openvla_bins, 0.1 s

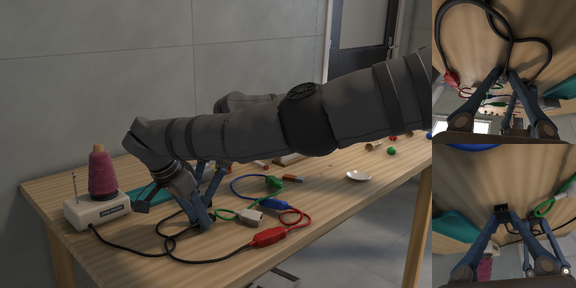R -48 148 928, -36 93 3, 57 25 -78, 25. L -37 175 847, 37 73 57, -65 -23 72, 23. Camera 1218, -2 -95 -32

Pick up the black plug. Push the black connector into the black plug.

127 126 128 128 128 128 0 125 126 124 129 129 130 0
